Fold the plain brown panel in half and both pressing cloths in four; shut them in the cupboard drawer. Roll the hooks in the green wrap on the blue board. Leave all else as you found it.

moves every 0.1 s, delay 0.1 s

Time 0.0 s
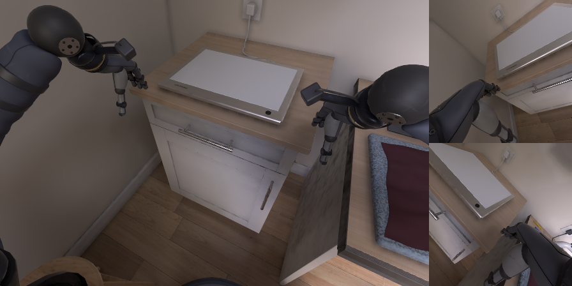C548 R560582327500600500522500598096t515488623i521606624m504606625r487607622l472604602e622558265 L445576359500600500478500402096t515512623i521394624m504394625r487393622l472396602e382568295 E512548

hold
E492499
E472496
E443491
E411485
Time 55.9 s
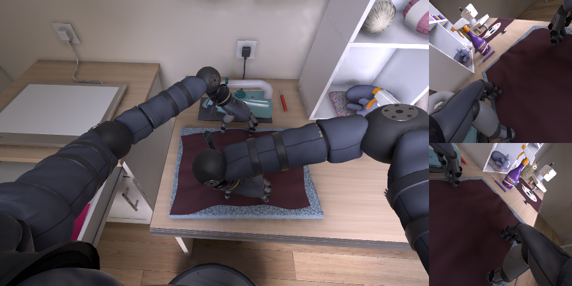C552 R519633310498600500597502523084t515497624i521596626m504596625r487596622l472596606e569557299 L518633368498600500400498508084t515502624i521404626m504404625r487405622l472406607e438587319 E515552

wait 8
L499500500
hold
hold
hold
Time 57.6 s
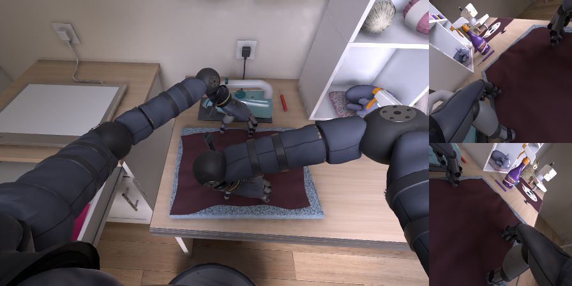C552 R519634310498600500597502523085t515497624i521597626m504597625r487597621l472598606e569558299 L518634368498600500400498508085t515503624i521404626m504403625r487403622l473405607e438588319 E515552

R500505499 L500505500
Ri500500499m500500501
hold
R500504500
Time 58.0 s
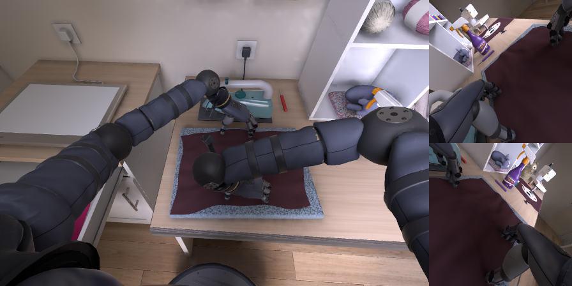C552 R520635310499600500597501523085t515497624i521597626m504597624r487597621l472598606e568558299 L519635368499600500400499508085t515503624i521404626m504403625r487403622l473405607e439588319 E515552

Rm500500502 L500504500
Ri500498500m500498501r500497500l500498501 Lt500498500i500502500m500502501r500502500l499498499
Rt500505501i500495501m500497501r500492500l500494503 Lt500495501r500506500l500502501
Rt500511501i500493501m500496500 Lt500498500r500502500l499498499
Rt501513501i500492501m500495501 Lt500495500i500502500m500503500r500505500l500501501
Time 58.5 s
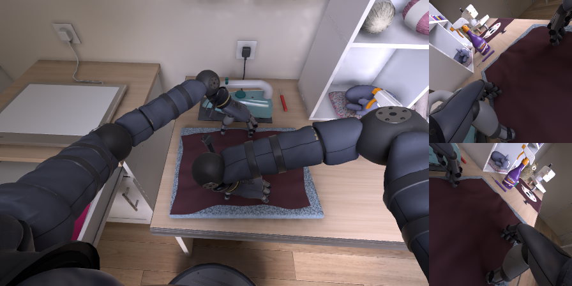C552 R520635310500600500597500523083t515498625i521595625m504596625r488594621l472595607e568558299 L519635368499600500400499508082t515501625i521405626m504404625r487405622l473407608e438588319 E515552

Rt501514501i500492501m500494501 Lt500499500r500500499l499498499
Rt501519500i499488501m500491501r500498500l500498501 Lt500492500i500505500m500504500r500504500l500502501
Rt501520499i499488500m500490500 Lt501482500i500510500m500507500r500504500l500503501
Rt501522498i499487500m500490500r500498500l500498501 Lt501472498i500516500m500510500
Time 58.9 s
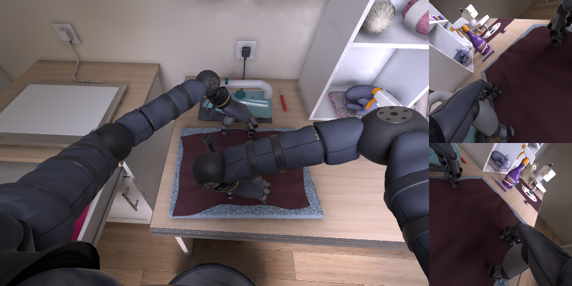C552 R520635310499600500597501523067t515509626i521589626m504594625r488589621l472591609e568558299 L519635368499600500400499508076t515497625i521407626m504405624r487408621l472406608e438588319 E515552

Rt501518496i500487498m500490499r500494500l501494500 Lt501477497i500516500m500511500r500505500l500505501
Ri500485498m500488499r500487500l501487500 Lt501487497i499514499m500511500r500509500l500509500
Rt500503498m500490499r500487500l500490500 Lt500497499i499512499m500509500r500511500l499509500
Rt500494501i500493500m500497501r500495500l499497500 Lt500506501i500506499m500504500r500506500l499505500
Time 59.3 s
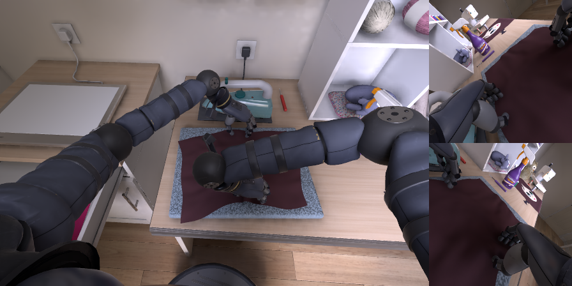C552 R520635310499600500597501523035t516530623i521581625m504581624r488582622l473582610e568558299 L519635368499600500400499508037t516470622i521418625m504418625r487416622l473415609e438588319 E515552

Rt499483502i500503500m500506501r500506500l500507501 Lt499516502i500497500m500496500r500496500l500497501
Rt499478502i500508500m500510501r500512500l501509500 Lt499521502i500492501m500491501r500491500l501494501
Rt499481501i500508500m500511501r500510500 Lt499517501i500491501m500491501r500492500l500493500
Rt500486500i500507501m500510501l500504499 Li500492500m500492501l500496499
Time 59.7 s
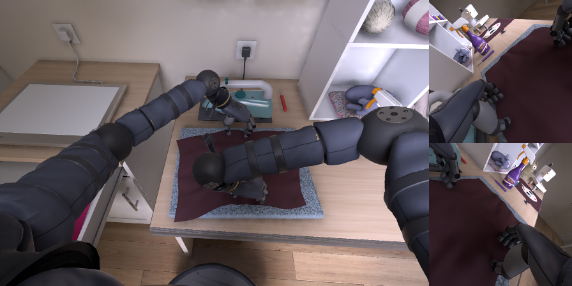C552 R520635310499600500597501523049t515516624i521582625m504579624r488582622l473585610e568558299 L519635368499600500400499509050t515484624i521419625m504418625r487417622l473415610e439588319 E515552

Rt500494500i500506501m500510501 Li499492500
Rt501500500i500506500m500509501
Rt500501500i500502500m500503501r500498500l500498500 L502504500t500498500i499499500m500498500r500504500l500500499
Rt500507500i500497499m500498500r500493500l500493500 Lt500493500i500504500m500501500r500506500l499504499
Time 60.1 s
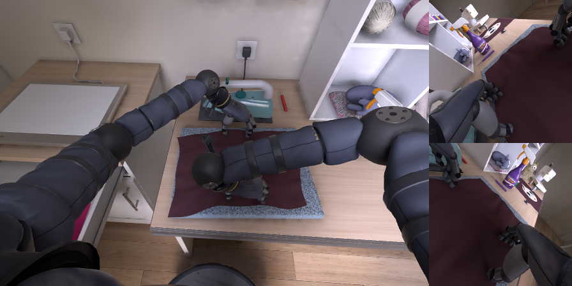C552 R519635310499600500597501524067t515504624i521585626m504587625r487587622l473589609e568558300 L518635368499600500400499508065t515493624i521412626m504414625r487413622l473414610e439588319 E515552

Rt500503500i500499500m500499501r500499500l500499500 Lt500499500i500501500r500501500l499498499
Rt500508500i500496500m500498501r500496500l500497500 Lt500496500i500501500m500502500r500503500l499502499
Rt500501500i500499500m500500501r500500499l500501500 L499504501t501492499i500504500m500503500r500503500l500502499
Rt500507500i500495500m500498501r500495500l500495500 Lt501487499i500506500m500504500
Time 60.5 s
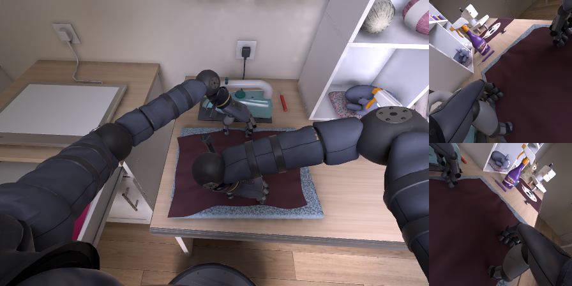C552 R520635310499600500597501523059t515509624i521584625m504584625r487584622l473585610e568558299 L519635368499600500400499508059t515489625i521415626m504415625r487417622l473415610e438588319 E515552

Rt501512499i499492500m500496500r500495500l500496500 Lm500505500r500503500l500503500
Rt501516498i499490499m500495500 Lt499506501i500503500m500502501r500499500l500498500
Rt501515498i499489499m500494500r500496500l500497500 Lt499509501i500503500
Rt500506499m500494500r500495500l500495500
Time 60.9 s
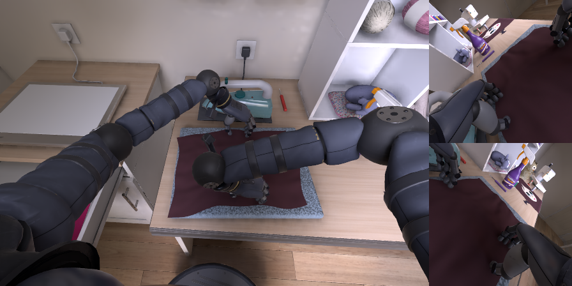C552 R520635310499600500597501523045t516521624i521581625m504582625r488578621l473580610e568558299 L519635368499600500400499509047t516479624i521417626m504419625r487420622l473419609e438588319 E515552

Rt499500500i500493500m500494500r500494500l500494500 Li499503500
Rt499497501r500495500l500495500 L498505500i499503500m499500500
Rt499496501i500496500l500496500
R500500501500500500500i500495500m500498501r500498500 L500500501500500500500
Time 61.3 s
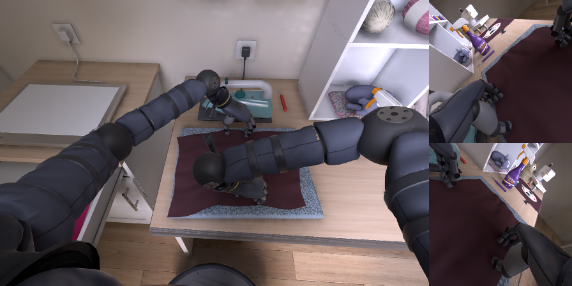C552 R520635310499600500597501523035t516526623i521576625m504576624r488572621l473574610e568558299 L519635368499600500400499509054t515487625i521418626m504419625r487419622l473416609e438588319 E515552

Rm500498501r500498500l500498500
Ri500496500r500498500
Rt500501500i500497500m500498500r500498500l500498500 Li501500500
Rr500498500
